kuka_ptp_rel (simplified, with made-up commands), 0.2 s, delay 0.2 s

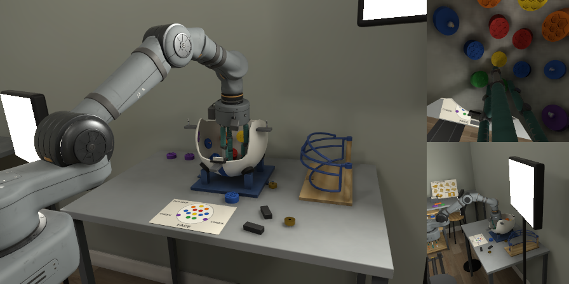R joints 16 1 51 64 -13 72 -106, 690 -165 83, 10 7 -99, 90 -42 6, 47. Torso joints 671. Base. Camera -197 -487 437, 88 38 -29, 38 -92 -7

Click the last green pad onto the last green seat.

PTP_REL {A1 -0.09, A2 -0.19, A3 0.09, A4 -1.10, A5 -0.64, A6 1.29, A7 0.04}
GRIP(37.1)
